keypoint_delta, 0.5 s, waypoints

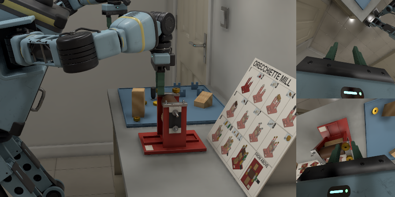R 36 376 1379, 0 100 0, -9 0 100, 34. L -155 289 2113, 0 100 1, -83 1 -55, 47. Base. Camera 543, 0 28 96, 100 1 0

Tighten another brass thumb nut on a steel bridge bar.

R500500500490500535510500466 L501500500498499500498500500 B500500500
